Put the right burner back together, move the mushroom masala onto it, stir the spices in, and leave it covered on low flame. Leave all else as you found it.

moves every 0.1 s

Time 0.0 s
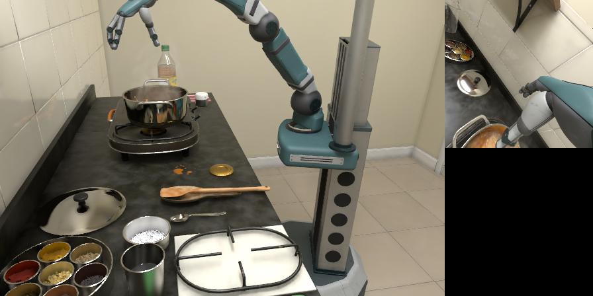C524 R441532504500600501410500457096t515488623i521606624m504606625e535525552

hold
Rm500498500
Ri498500500m500481499
Ri496500500m500456485
Ri495500500m501444462
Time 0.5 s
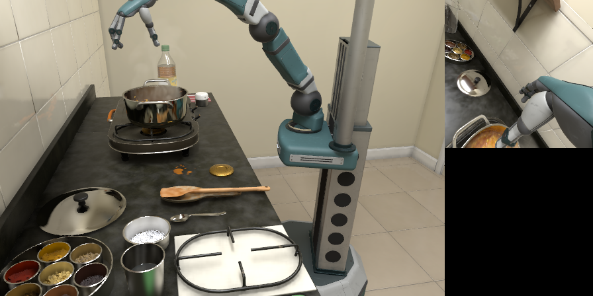C524 R441532504500600501410500457087t515488623i519605624m504575619e535525552

Ri496500500m502456456
Rm502480467
Rm501495485
Rm501498493
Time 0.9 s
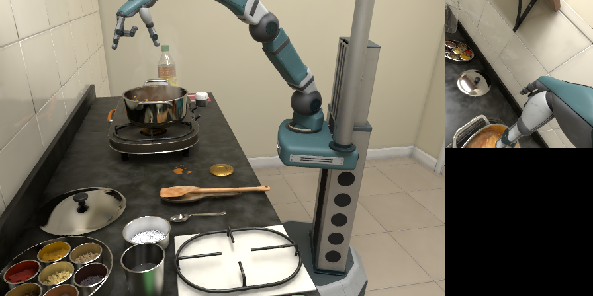C524 R441532504500600501410500457072t515488623i516605624m506544579e535525552

Rt500503501i500498501m500500495
R508505498500499500500
R520513495500498500500
R533521493500496501500
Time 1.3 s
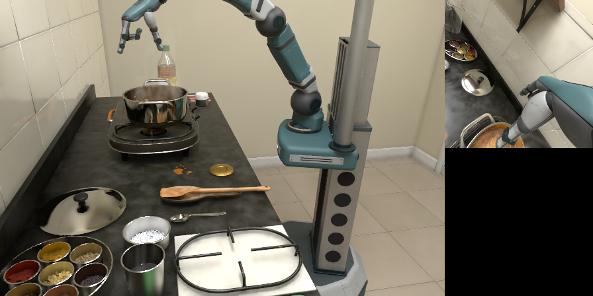C524 R444535503500600501410500456068t515490624i516603625m506544575e541521553

R541526492499495501500
R544530490499494501500
R546531489500494500500
R546532489500494499500
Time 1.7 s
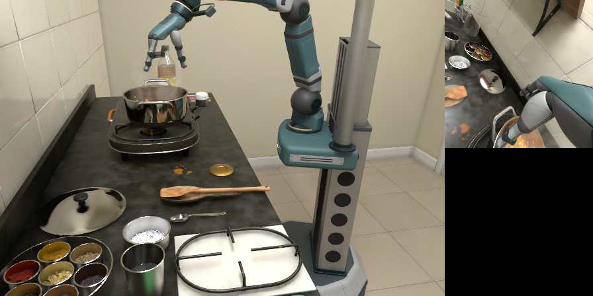C524 R461546499498600500414498449067t515491624i516602625m506544574e560512561

R545532489500494500500
R543533489500493500500
R542535490500493500500
R539539491500494500500
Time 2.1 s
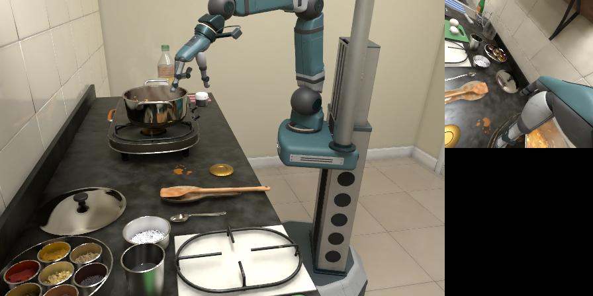C524 R480562495498600499420498440067t515491624i516602625m506544574e573509567

R536542492499494500500
R532545492500495499500
R528547493500495499500
R523549495500496500500
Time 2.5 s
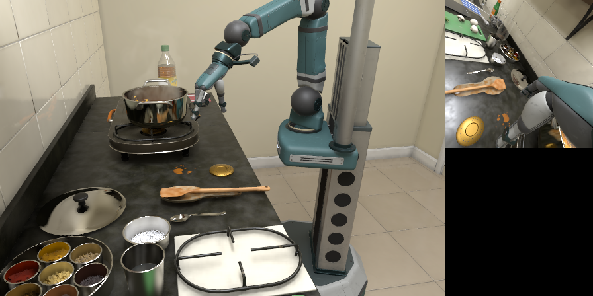C524 R492580492498600499424497435067t515491624i516602625m506544574e578509570

R520551496500496500500
R516552497
R514552497500498500500
R511546499500498500500
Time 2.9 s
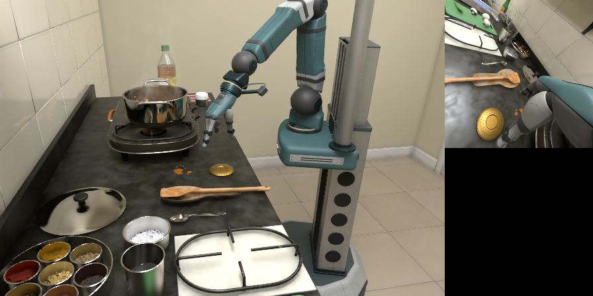C524 R499602491498600498427497432067t515491624i516602625m506544574e576509568

R509537499
R505523499
hold
R501502500500500500500
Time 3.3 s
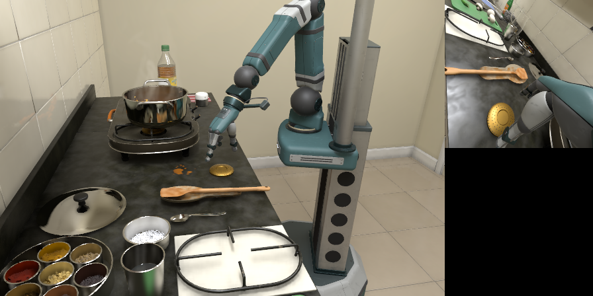C524 R500610491498600498428498431067t515491624i516602625m506544574e573510565

hold
hold
R500506500
R500517500
R499524500
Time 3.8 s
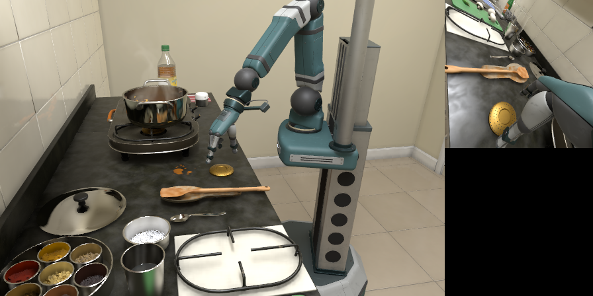C524 R501613491498600498428498431067t515491624i516602625m506544574e572510564

R499524500
R500520501
R500517501
R500515500
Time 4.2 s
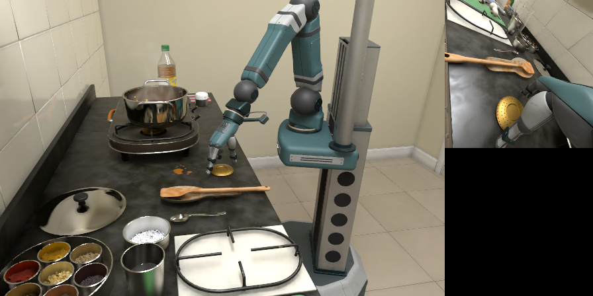C524 R500621491498600498428498431067t515491624i516602625m506544574e567511560

R500515500
R501511500
R501510502
Ri499501500
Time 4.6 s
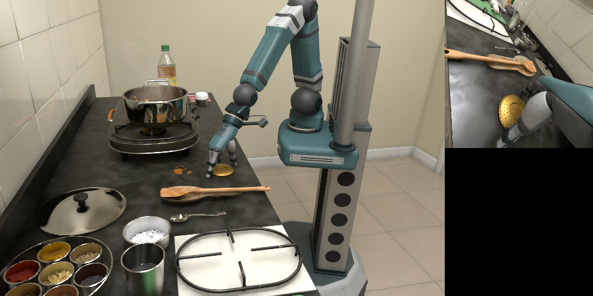C524 R500623490499600499428498431069t515489623i516602625m506544574e566511558

hold
Rt500503501i499499500
Rt500507502i500492502
Rt500520504i500479504m500500497
Rt501532504i501467503
Rt501533504i501467503m500500497
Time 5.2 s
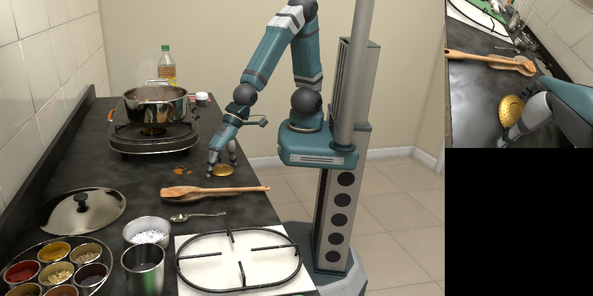C524 R500623491499600499428498431064t515492624i515597626m506544572e566511558

R501511501t501530504i502473502m500500497
Rt501522502i501482500m500500497
Rt501514502i501492500m500500497
Rt501511501i501495500m500500497
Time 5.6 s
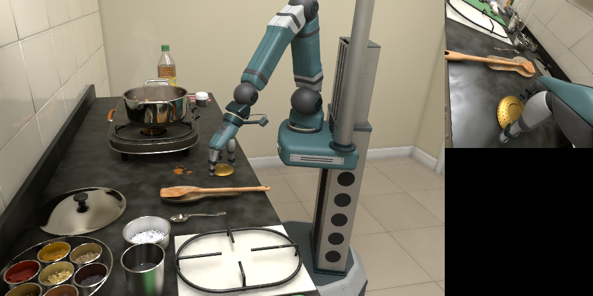C524 R500622490498600498427497431051t514499626i514586628m506544569e566511559

Rt501510501m500500497
R501515501t502521502i502485500m500500497
R501517501t502528501i502478499m500500497
Rt502529501i502477499m500500497
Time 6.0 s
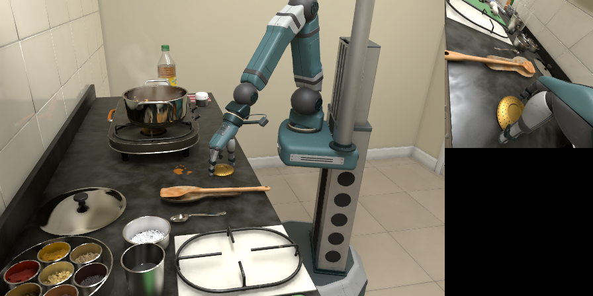C524 R500622490498600498427497431052t514498626i514586628m506544566e566511558

Rt502530500i502476498m500501498
Rm500501498
R501518502
hold
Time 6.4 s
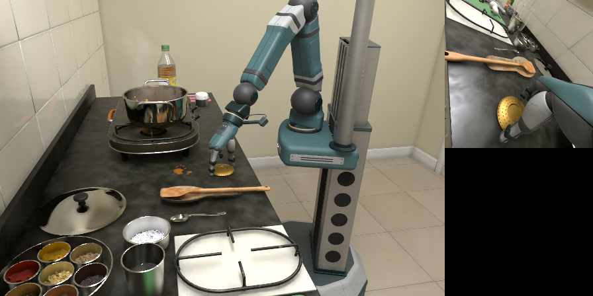C524 R500622490498600498428498431050t514500626i514585627m506545563e566511558

R501514502
R501507502
R501499502
R500490502t502529500i503476498
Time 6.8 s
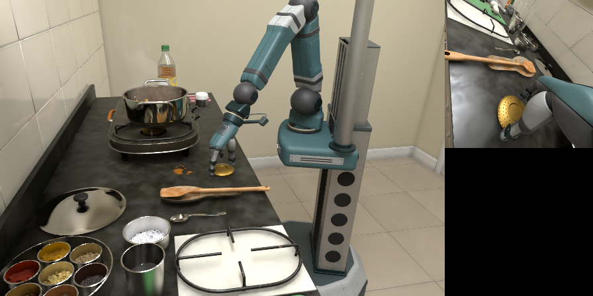C524 R500622491499600499428499431049t514502626i514586627m506545562e567511559

R500476501
R500461500
R500452500
R500450500
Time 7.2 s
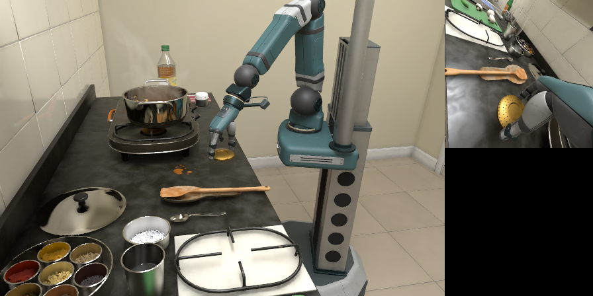C524 R500606491498600498428497431048t515503626i515587627m506545562e573510566

R500451501
R499451502
R498451507500502500500
R497452514500503500500
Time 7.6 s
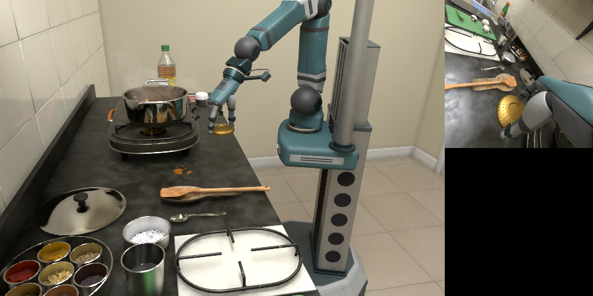C524 R500586493498600498427497432048t515503626i515587627m506545562e581509573

R495455523500505500500
R493459532500507500500t502526499i502474497
R490466541500510500500
R486472548500512500500
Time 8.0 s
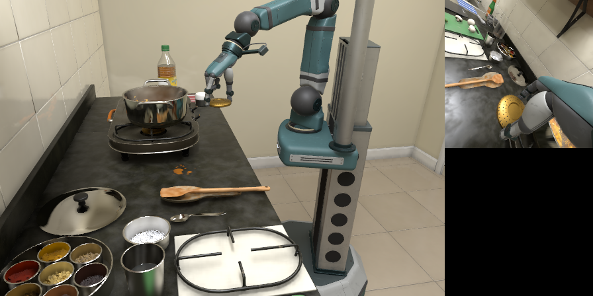C524 R497571506498600498419497441048t515503626i516586627m506545562e589510579

R482478552500514500500
R479482553501515500500
R477486555501516500500
R476490556501516500500
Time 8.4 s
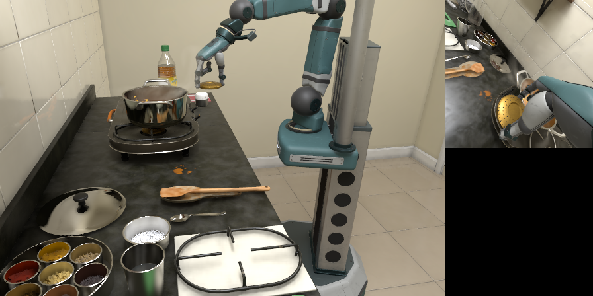C524 R490564527498600498409497459048t515503626i516586627m506545562e596511580

R476494557501516500500
R477497558501516500500
R477500559501517500500
R478503559501517501500
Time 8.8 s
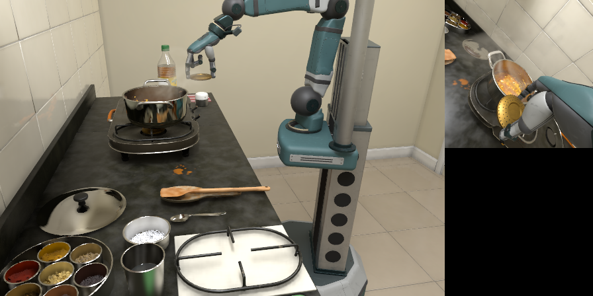C524 R481563549498600499402498481048t515503626i516586627m506545562e597511576

R478506559501516501500
R479508559501516500500
R478509559501515500500
R476510558501514500500
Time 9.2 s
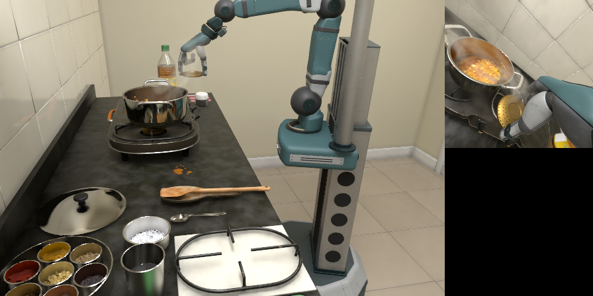C524 R474565568498600500400498500048t515503626i516586627m506545562e593510573

R473511555501513501500
R469513552501512501500t503527500i501475498
R467516549501510500500
R465518546501509500500
